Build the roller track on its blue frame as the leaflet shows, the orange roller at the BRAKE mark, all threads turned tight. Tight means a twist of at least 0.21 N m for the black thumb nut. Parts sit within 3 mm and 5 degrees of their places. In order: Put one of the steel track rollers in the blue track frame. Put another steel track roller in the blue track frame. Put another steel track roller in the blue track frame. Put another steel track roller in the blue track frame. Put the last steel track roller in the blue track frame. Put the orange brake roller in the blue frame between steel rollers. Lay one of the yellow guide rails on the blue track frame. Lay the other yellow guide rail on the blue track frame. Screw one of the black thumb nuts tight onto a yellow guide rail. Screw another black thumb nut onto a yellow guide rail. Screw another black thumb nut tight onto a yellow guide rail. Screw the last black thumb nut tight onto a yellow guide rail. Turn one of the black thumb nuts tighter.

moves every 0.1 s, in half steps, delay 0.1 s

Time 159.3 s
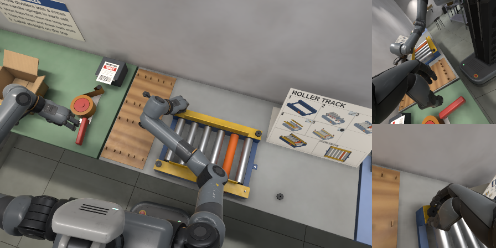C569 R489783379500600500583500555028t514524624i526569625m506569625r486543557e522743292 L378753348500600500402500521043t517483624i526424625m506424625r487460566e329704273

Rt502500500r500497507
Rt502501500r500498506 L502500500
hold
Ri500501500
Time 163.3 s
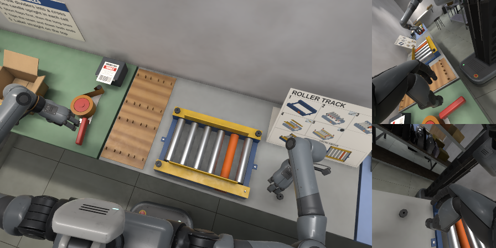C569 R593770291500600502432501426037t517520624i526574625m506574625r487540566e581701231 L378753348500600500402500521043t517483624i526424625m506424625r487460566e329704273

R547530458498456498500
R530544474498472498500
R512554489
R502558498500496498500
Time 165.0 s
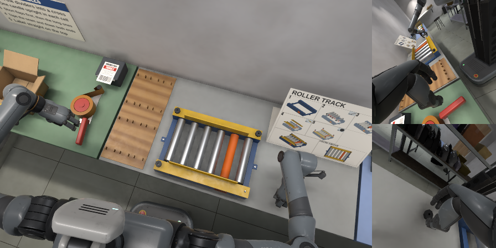C569 R602794283500600500456500410031t517523624i526571625m506571625r487540566e579713232 L378753348500600500402500521043t517483624i526424625m506424625r487460566e329704273

R500522498t500504500i500496500m500496500
R500508498t500504500m500496500
Rt501505499i500497499m500498499
Rt502517495i499492498m500493497r500501498
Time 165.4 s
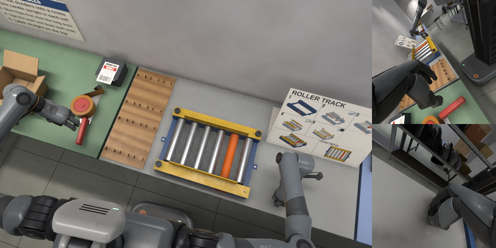C569 R602799283500600500456500410022t517526624i525565625m506566625r487540566e579716233 L378753348500600500402500521043t517483624i526424625m506424625r487460566e329704273

Rt503526491i499488496m500489495r500500497
Rt502521493i499489497m500490496
R500492500i499488496m500489496r500500497
R498480500t501519494r500500497
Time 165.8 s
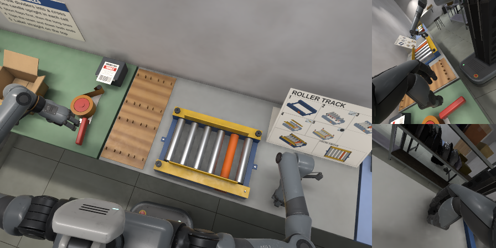C569 R602800283500600500456500410019t517529623i525564625m506566624r487540564e579716233 L378753348500600500402500521043t517483624i526424625m506424625r487460566e329704273

R490458502498498500500t501518495i499489497e506466491
R476440503498496500500t501517495i499490497m500490497r500500497
R454432505500492500500t501516495i499491497m500491497
R434438507500490500500t502515496i499492498m500492497r500501497
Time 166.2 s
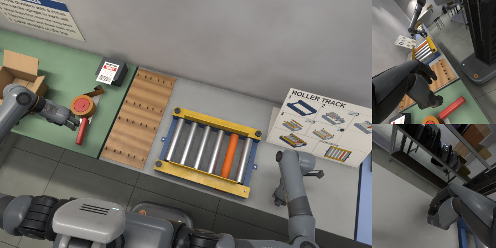C569 R599791284500600500458500409019t516528623i525563625m506565624r487540560e580710232 L378753348500600500402500521043t517483624i526424625m506424625r487460566e329704273

R418452510500486500500t501514496i499493498m500493497
R411468513500484500500t502513496i500494498
R409480514500486502500t501512497r500501499 L500500500
R411484513500486502500m500494498e502494510
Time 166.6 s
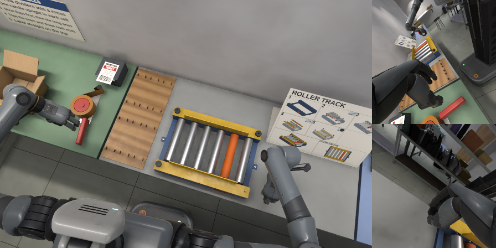C569 R583781285501600500467501406019t516528623i525564625m506565624r487541558e581702229 L378753348500600500402500521043t517483624i526424625m506424625r487460566e329704273

R416486510500486500500t501514496i499493498m500493497r500501499e502494520
R426488508500488500500t502516495i499492498m500492497r500501499e501502516
R446492506500492502500e500510510
R468496504500496502500t502517495e500508508
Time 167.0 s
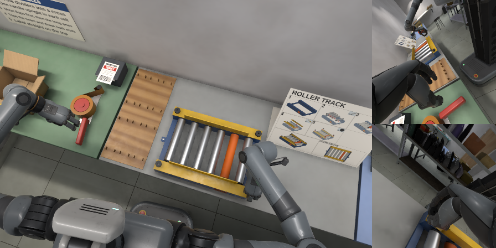C569 R565778288502600500477501403019t517528623i525563624m506565624r486542557e581702232 L378753348500600500402500521043t517483624i526424625m506424625r487460566e329704273

R486498501e500500508
R496500501e501494504
Re501492504
L500500500
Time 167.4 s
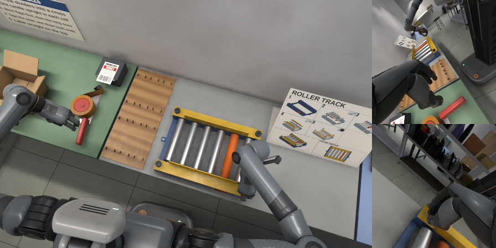C569 R561777288501600501478501402019t517528623i525564625m506565624r486543556e581702233 L378753348500600500402500521043t517483624i526424625m506424625r487460566e329704273

hold
hold
R502506498
R504510497
